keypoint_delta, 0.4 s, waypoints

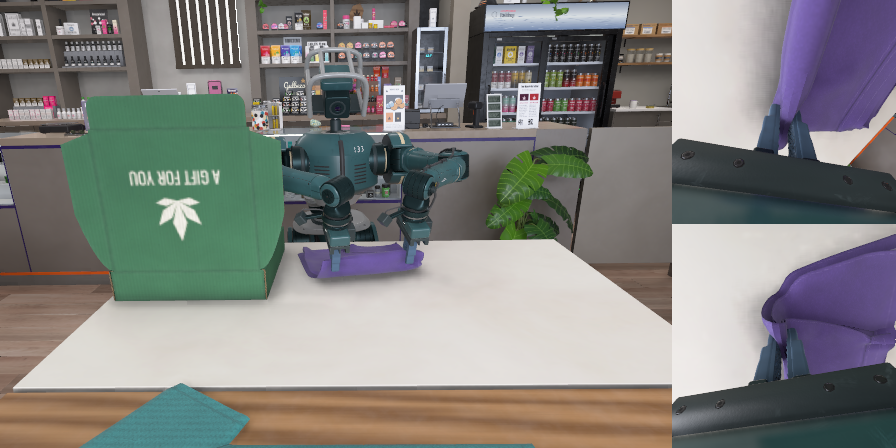R -11 428 1019, -5 96 26, -18 -26 95, 8. L 179 425 1056, -4 97 26, -18 -26 95, 11. Base. Camera 472, -1 30 95, 100 2 0

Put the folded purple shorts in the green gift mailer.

R495454520500498503502501494 L496454520502502494500499505 B501500500
